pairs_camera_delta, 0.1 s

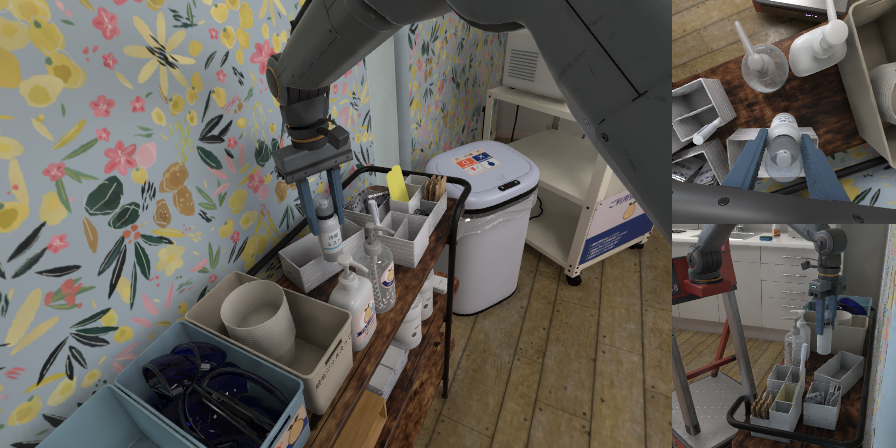R -18 -4 714, 15 81 57, -86 38 -33, 45. Camera 1297, -14 -81 -57

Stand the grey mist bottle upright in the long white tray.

position x=-23 y=-27 z=+28 grip=-10
